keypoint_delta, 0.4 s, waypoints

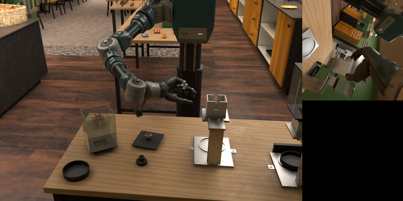R 142 514 1045, 94 24 -25, 26 -3 96, 56, tips 15 12 124, 24 82 125, 7 82 126, -10 40 66, -21 39 59. Base. Camera 749, -1 45 89, 100 2 0

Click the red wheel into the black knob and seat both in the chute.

R465505562445539468460533387t500515500i500480500m500480500r500500500l500500500 B500500500
